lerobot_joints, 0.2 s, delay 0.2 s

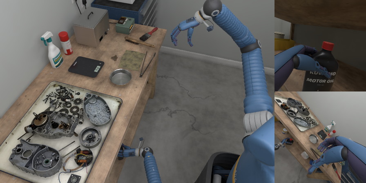R joints 148 83 -91 112 101 -96 23, 507 -528 1236, 0 1 -100, 99 17 0, 70, tips 14 -1 143, 23 84 142, 6 84 142, -11 84 138. L joints 46 -2 -78 59 -49 -71 165, 816 -203 422, 82 -38 -43, -52 -80 -30, 55, tips 14 -9 146, 22 -79 143, 4 -79 144, -11 -79 139. Torso joints 222. Camera 451 463 1978, 20 -61 -77, -95 -31 0
{"right_j1.pos": 148.4, "right_j2.pos": 82.5, "right_j3.pos": -91.3, "right_j4.pos": 112.1, "right_j5.pos": 100.8, "right_j6.pos": -96.4, "right_j7.pos": 23.0, "right_grip.pos": 60, "right_thumb_x.pos": 14.5, "right_thumb_y.pos": -1.1, "right_thumb_z.pos": 142.7, "right_index_x.pos": 23.3, "right_index_y.pos": 83.6, "right_index_z.pos": 142.2, "right_middle_x.pos": 6.2, "right_middle_y.pos": 83.8, "right_middle_z.pos": 142.2, "right_ring_x.pos": -10.8, "right_ring_y.pos": 84.3, "right_ring_z.pos": 137.7, "left_j1.pos": 45.8, "left_j2.pos": -1.5, "left_j3.pos": -77.7, "left_j4.pos": 59.1, "left_j5.pos": -49.0, "left_j6.pos": -71.3, "left_j7.pos": 164.8, "left_grip.pos": 47, "left_thumb_x.pos": 13.6, "left_thumb_y.pos": -8.8, "left_thumb_z.pos": 145.6, "left_index_x.pos": 21.9, "left_index_y.pos": -79.3, "left_index_z.pos": 143.2, "left_middle_x.pos": 4.4, "left_middle_y.pos": -78.6, "left_middle_z.pos": 143.6, "left_ring_x.pos": -11.4, "left_ring_y.pos": -78.6, "left_ring_z.pos": 138.8, "t1.pos": 222.4}

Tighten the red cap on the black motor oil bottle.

{"right_j1.pos": 148.4, "right_j2.pos": 82.6, "right_j3.pos": -91.3, "right_j4.pos": 112.2, "right_j5.pos": 100.8, "right_j6.pos": -96.4, "right_j7.pos": 23.1, "right_grip.pos": 60, "right_thumb_x.pos": 14.6, "right_thumb_y.pos": -1.0, "right_thumb_z.pos": 142.8, "right_index_x.pos": 23.2, "right_index_y.pos": 83.4, "right_index_z.pos": 142.2, "right_middle_x.pos": 6.1, "right_middle_y.pos": 83.6, "right_middle_z.pos": 142.2, "right_ring_x.pos": -10.8, "right_ring_y.pos": 84.4, "right_ring_z.pos": 137.7, "left_j1.pos": 49.0, "left_j2.pos": -6.1, "left_j3.pos": -79.7, "left_j4.pos": 46.8, "left_j5.pos": -47.9, "left_j6.pos": -66.9, "left_j7.pos": 170.4, "left_grip.pos": 35, "left_thumb_x.pos": 18.8, "left_thumb_y.pos": -59.1, "left_thumb_z.pos": 141.6, "left_index_x.pos": 20.0, "left_index_y.pos": -46.3, "left_index_z.pos": 133.0, "left_middle_x.pos": 5.1, "left_middle_y.pos": -62.2, "left_middle_z.pos": 138.7, "left_ring_x.pos": -10.2, "left_ring_y.pos": -70.2, "left_ring_z.pos": 136.4, "t1.pos": 222.7}
